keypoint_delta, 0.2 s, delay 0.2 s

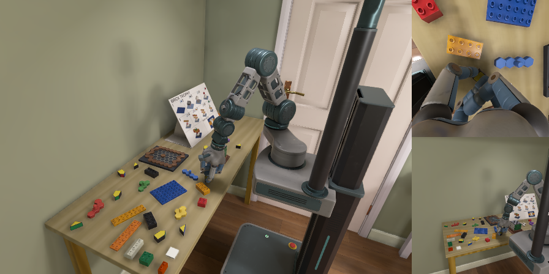R 34 677 887, -21 98 -2, -6 0 100, 21, tips 0 -20 157, -23 0 97, 0 20 158, 14 0 131. Base. Camera 701, 2 47 88, 100 -4 0

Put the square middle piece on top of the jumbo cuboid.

R507450523499500513499500483t500503499i499500501m500494497r503500497 B500500500
